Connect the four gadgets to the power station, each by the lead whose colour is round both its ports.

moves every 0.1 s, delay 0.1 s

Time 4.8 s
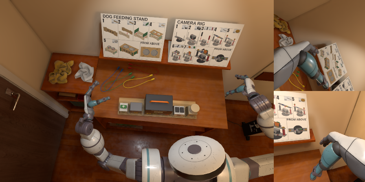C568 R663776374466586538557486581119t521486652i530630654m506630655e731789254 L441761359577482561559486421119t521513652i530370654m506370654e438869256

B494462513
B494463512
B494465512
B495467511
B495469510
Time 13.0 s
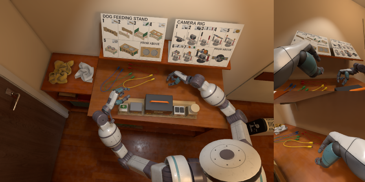C568 R565838409441579484474500596011t522536653i524580655m509554593e692839329 L480787366580540546507569428015t521467653i523418655m509446593e477868257

hold
hold
hold
Re503495502
Re511484506
Re517474509
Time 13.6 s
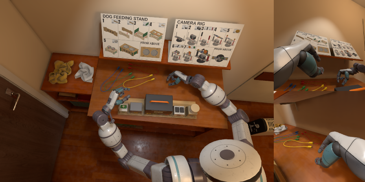C568 R565838409441579484474500597011t522536653i524580655m509554593e695835331 L480787366580540546507569428015t521467653i523418655m509446593e477868257

R500499501e519469510
Re517467510
Re516467510
Re515467509
Re513467508
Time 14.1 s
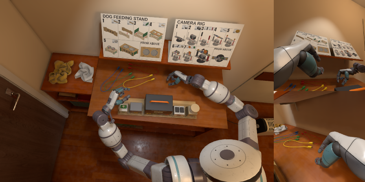C568 R565838410441579484474500597011t522536653i524580655m509554593e702822335 L480787365580540546507569428015t521467653i523418655m509446593e477868257

R500499500e511466508
Re509467508
Re506475506
R501500500
hold
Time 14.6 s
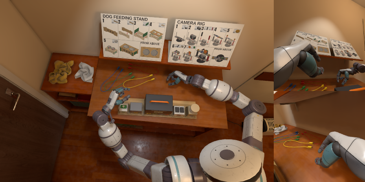C568 R566838410441579484474500597011t522536653i524580655m509554593e707806339 L480787366580540546507569428015t521467653i523418655m509446593e477868257

hold
hold
hold
R492505510500496499500 L501504499502500501500
R484510522500493498500 L503509499504500503500
R476511536500494498500 L505515499507500504500
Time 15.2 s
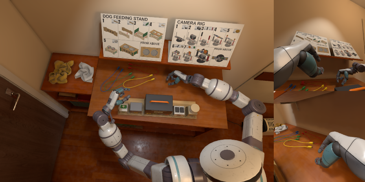C568 R563840413443580481469500595011t522536653i524580655m509554593e703805341 L480788365579540547505571430015t521467653i523418655m509446593e478869257

R472509542500496499500e458497519 L505517499508500505500
R474506539e459497517 L505515498507500504500
R480503531501499500500e467498512 L504511498506500503500
R489501517
R496501507 L501502500501500501500
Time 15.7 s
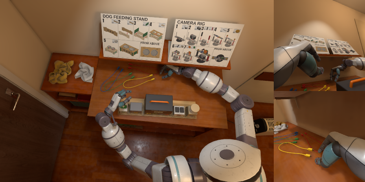C568 R552843429444580478465501594011t522536653i524580655m509554593e687804348 L482794365577539551501579438015t521467653i523418655m509446593e485873256

hold
hold
hold
R492503497
R482505494500501500500
